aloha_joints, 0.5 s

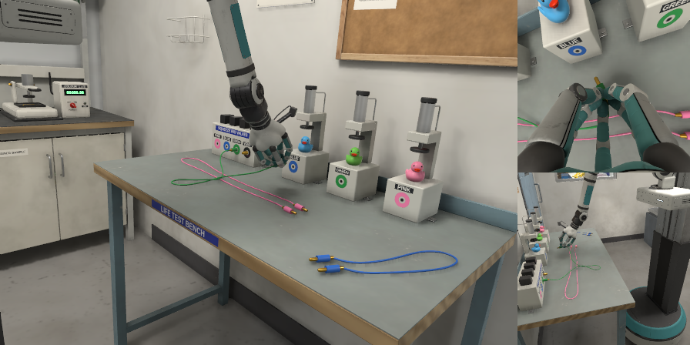R joints 28 67 94 138 22 6, 668 -253 96, 62 -5 -78, -77 -19 -60, 9, tips 0 -11 146, 10 -3 145, 9 10 146, -9 10 146, -10 -3 145. Torso joints 895. Base. Camera -247 -849 358, 78 57 -27, 60 -79 7
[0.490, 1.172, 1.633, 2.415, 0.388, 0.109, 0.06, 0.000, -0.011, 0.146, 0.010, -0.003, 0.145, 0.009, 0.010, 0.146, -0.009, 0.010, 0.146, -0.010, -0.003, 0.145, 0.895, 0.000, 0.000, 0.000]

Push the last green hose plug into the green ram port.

[0.590, 1.308, 1.347, 2.399, 0.238, 0.212, 0.00, 0.000, -0.009, 0.145, 0.007, -0.002, 0.143, 0.005, 0.006, 0.144, -0.005, 0.006, 0.143, -0.006, -0.002, 0.143, 0.895, 0.000, 0.000, 0.000]
